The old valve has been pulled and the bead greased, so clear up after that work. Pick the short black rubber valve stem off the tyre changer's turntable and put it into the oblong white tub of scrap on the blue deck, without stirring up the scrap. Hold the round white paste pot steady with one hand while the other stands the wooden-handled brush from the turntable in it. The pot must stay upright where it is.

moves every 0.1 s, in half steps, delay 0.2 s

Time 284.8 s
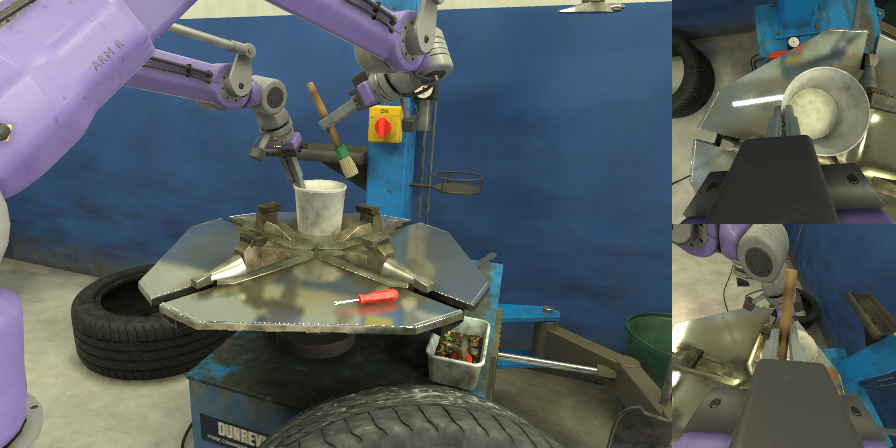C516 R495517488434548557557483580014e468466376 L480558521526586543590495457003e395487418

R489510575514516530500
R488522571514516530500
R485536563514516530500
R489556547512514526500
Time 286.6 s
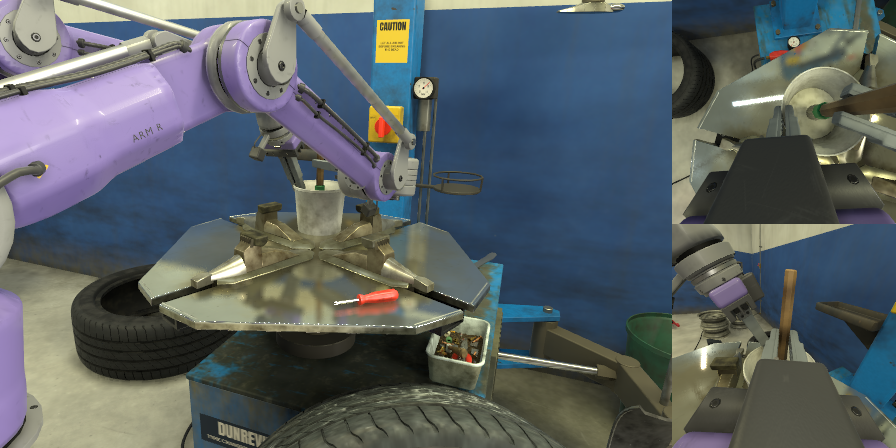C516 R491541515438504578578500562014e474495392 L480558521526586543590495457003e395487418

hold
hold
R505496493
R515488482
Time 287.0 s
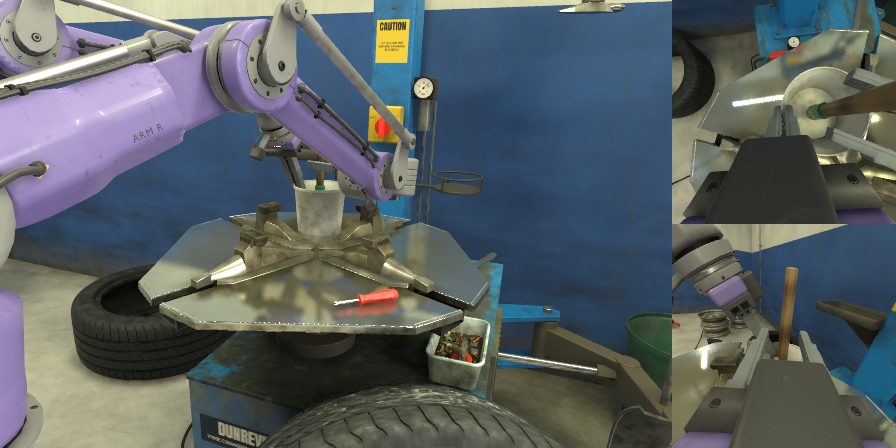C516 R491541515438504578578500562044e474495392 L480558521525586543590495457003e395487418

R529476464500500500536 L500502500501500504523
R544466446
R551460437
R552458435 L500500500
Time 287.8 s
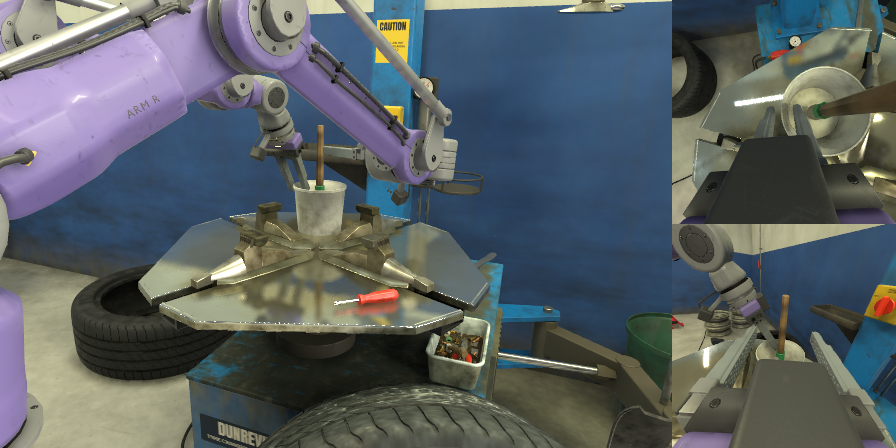C516 R505530498438505578578500562080e478483383 L480557521524587544590497457026e396487418

R500500498 L473432480
L462424482
R500500500 L455428490500500500540
L452438497500500500540
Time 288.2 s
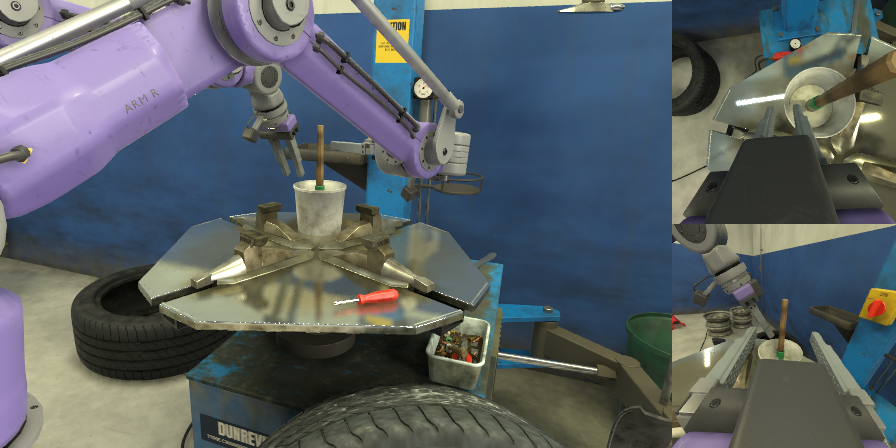C516 R508528495438505578578500562080e479482381 L476546518524587544590497457026e392477414

L455454502500500500540
L465470503500500500540
L477484503500500500527
L490494503
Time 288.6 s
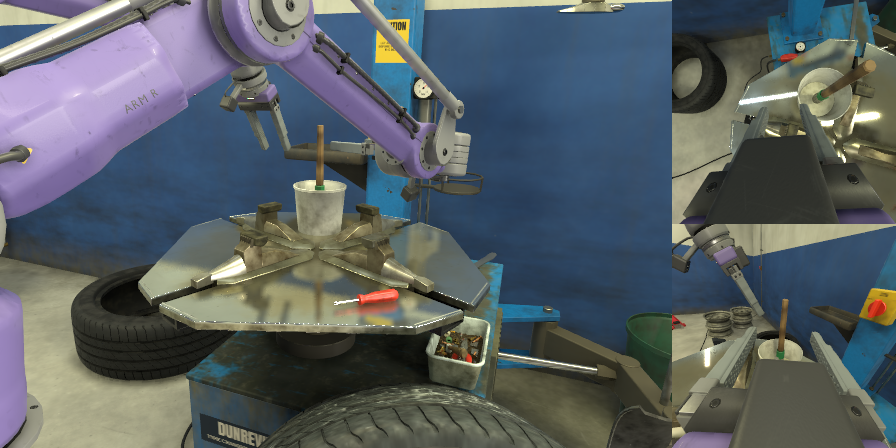C516 R508527494438504578578500562080e479482381 L466533516524587544590497457053e384466410

hold
hold
hold
hold
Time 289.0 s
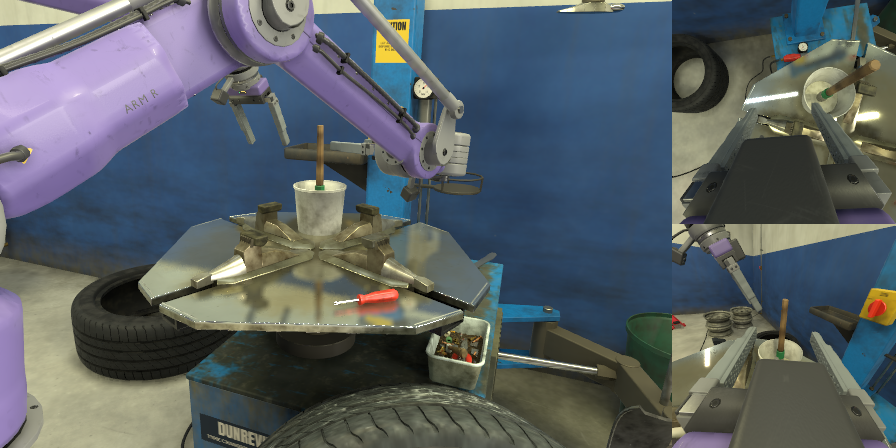C516 R508528495438504578578500562080e479482381 L463530517524587544590497457080e383464409

hold
hold
hold
hold
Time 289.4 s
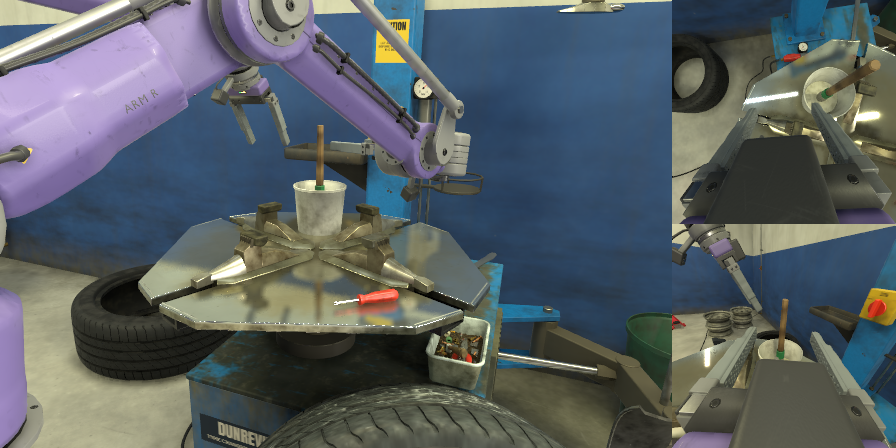C516 R508528495438504578578500562080e479482381 L463530517524587544590497457080e383464409

hold
hold
hold
hold
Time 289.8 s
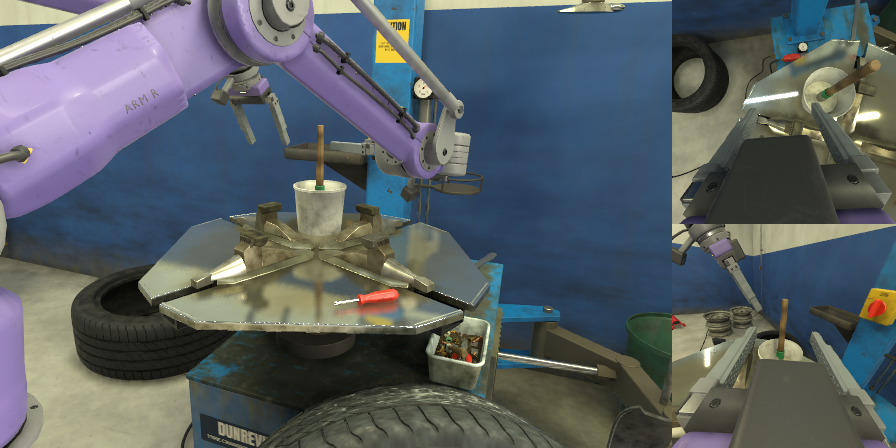C516 R508528495438504578578500562080e479482381 L463530517524587544590497457080e383464409

done
